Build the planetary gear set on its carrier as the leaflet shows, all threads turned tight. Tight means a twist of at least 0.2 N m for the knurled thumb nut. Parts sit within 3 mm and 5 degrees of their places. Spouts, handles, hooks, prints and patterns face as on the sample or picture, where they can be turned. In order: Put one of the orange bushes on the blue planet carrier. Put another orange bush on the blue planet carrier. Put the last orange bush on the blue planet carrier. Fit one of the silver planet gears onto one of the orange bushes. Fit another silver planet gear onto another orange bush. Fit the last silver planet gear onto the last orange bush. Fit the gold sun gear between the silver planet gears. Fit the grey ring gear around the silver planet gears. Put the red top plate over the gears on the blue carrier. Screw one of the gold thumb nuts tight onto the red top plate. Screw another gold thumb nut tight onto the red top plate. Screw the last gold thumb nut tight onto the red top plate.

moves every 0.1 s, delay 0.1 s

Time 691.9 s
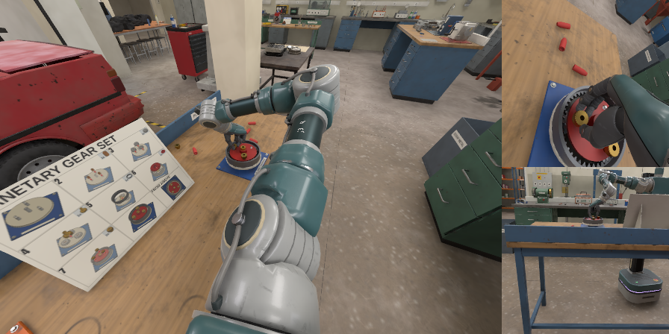C546 R481616397500600500568500574013t506532623i525560625m507561624r490540559l479540553e538539347 E422546

Rt520533485i496483493l500501498
Rt521533485r500501499
hold
Rt522534484r499501499l500501500
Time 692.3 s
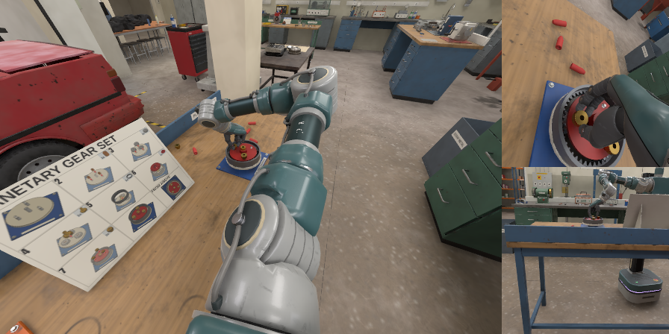C546 R482616397500600500569500573013t507532623i525560625m507561624r490541557l478541551e537539348 E422546

Rt512518495i497491497m499492497
Rt499500500i500499500m500501500r500499500l500499500
Rt499499500i500501500l500499500
Rt500499500m500502500
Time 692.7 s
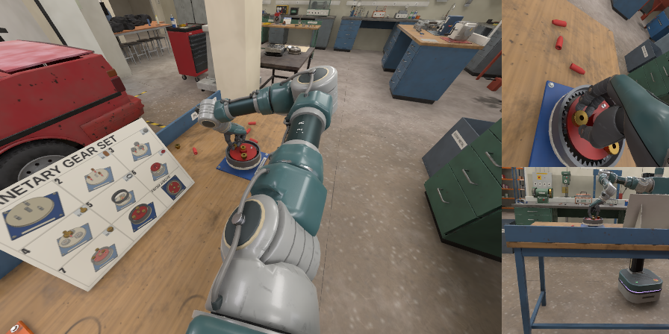C546 R482616397500600500569500573016t506530623i526561625m507562625r490541557l478541551e537539348 E422546

R499499499t501499500i500502500m500502500
Rt501498500i500503500m500502500
Rt505492500i499509500m500509500r500500502l500500502
Rt508491501m500510500r500499506l501499503
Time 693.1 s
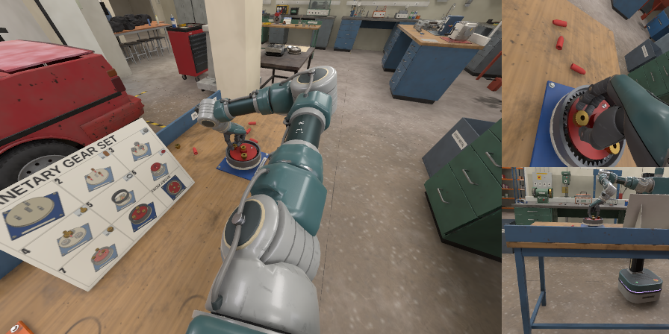C546 R481616397500600500569500572021t506528623i526564625m507565625r490541557l478541551e537540348 E422546

Rt507495501i498505500m500506500l501498504
Rm500500501l501499505
Rt502501500r500500502
R501498499r500500502l500500503
